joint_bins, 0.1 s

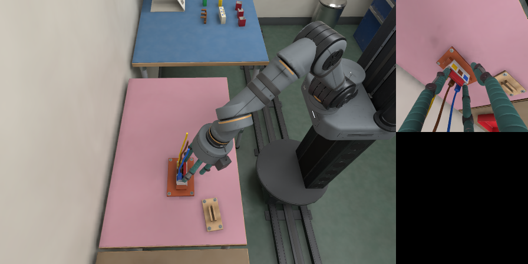R joints -49 20 32 95 -27 41 -60, 606 312 58, 36 1 -93, -93 -1 -36, 64. Torso joints 694. Base. Camera 594 672 811, -1 -56 -83, -100 2 0

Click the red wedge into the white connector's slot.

128 128 128 128 128 128 128 140 128 128 128 128
